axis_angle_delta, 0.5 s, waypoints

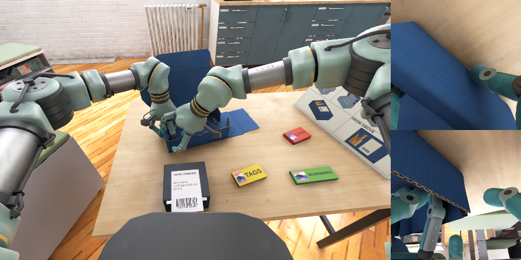R 503 68 864, 14 51 -85, -66 68 31, 68, tips 0 -42 146, 36 21 146, -36 21 147. L 575 104 801, -9 -8 -99, -1 100 -8, 37, tips 0 27 147, 23 -13 146, -23 -13 147. Base. Head 0 44. Camera 109 0 1281, 71 0 -70, 0 -100 0

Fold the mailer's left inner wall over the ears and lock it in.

right position: 0.0 0.0 0.0; thumb: 0.0 0.0 0.0; index: 0.0 0.0 0.0; middle: 0.0 0.0 0.0
left position: 0.0 0.0 0.0; gripper: 0.0; thumb: 0.0 -2.3 -1.1; index: -2.7 1.6 -1.4; middle: 2.7 1.6 -1.5
base: 0.0 0.0 0.0
head: -0.2 0.0
